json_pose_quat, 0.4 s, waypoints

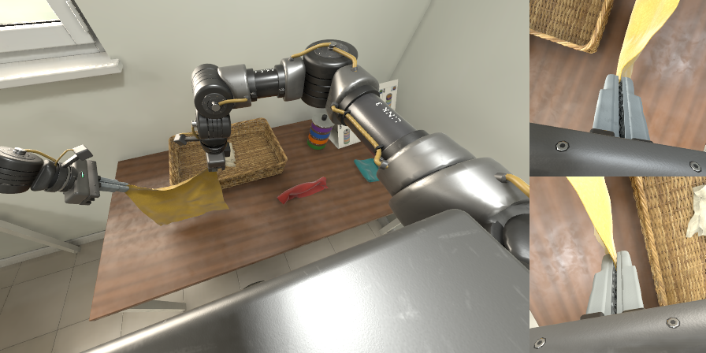R 539 12 310, 21 17 -96, 98 -6 20, 2. L 539 284 321, 22 -47 -86, -97 -13 -18, 2. Base. Camera 120 -23 783, 56 -19 -81, -32 -95 0
{"right": {"position": [0.539, 0.012, 0.310], "rotation": [0.012, 0.713, 0.687, 0.136], "gripper": 0.002}, "left": {"position": [0.539, 0.284, 0.321], "rotation": [0.102, 0.710, -0.650, 0.249], "gripper": 0.002}, "base": [0.000, 0.000, 0.000]}

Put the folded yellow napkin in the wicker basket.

{"right": {"position": [0.540, 0.014, 0.316], "rotation": [0.024, 0.707, 0.696, 0.122], "gripper": 0.000}, "left": {"position": [0.539, 0.290, 0.317], "rotation": [0.111, 0.700, -0.658, 0.253], "gripper": 0.000}, "base": [-0.001, 0.000, 0.000]}
